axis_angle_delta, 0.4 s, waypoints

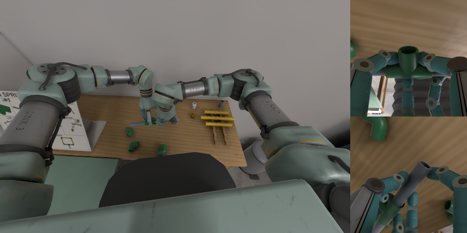R 477 -10 84, 26 -1 -97, -97 -3 -25, 36, tips 0 -8 148, 26 23 147, -26 23 147. L 478 75 74, -36 0 -93, 46 -87 -18, 30, tips 0 21 145, 17 -11 146, -22 -15 146. Base. Head -7 53. Camera 101 -9 598, 60 -7 -80, -12 -99 0

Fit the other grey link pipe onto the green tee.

right position: 0.0 0.8 0.0; rotation: 0.87 -0.42 0.24 0.1; gripper: 2.1; thumb: 0.0 1.9 -1.1; index: -0.1 -1.0 -0.1; middle: 0.1 -1.1 -0.1
left position: 0.0 0.0 0.0; rotation: 0.94 0.07 -0.33 0.1; gripper: 1.5; thumb: 0.1 -2.5 -1.4; index: -4.1 1.6 -3.3; middle: 4.4 2.3 -3.8
head: -0.1 0.0
